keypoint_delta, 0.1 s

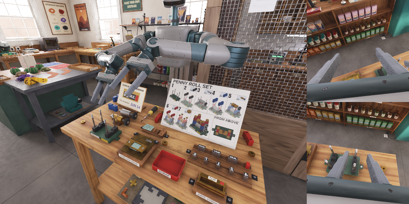R -316 349 687, -36 72 -60, -86 0 51, 52. L -141 220 543, -57 57 -59, -72 0 69, 104. Base. Camera 538, 0 46 89, 100 1 0

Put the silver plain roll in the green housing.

R502495505500501501500501501 L500500500499500500499500500 B500500500
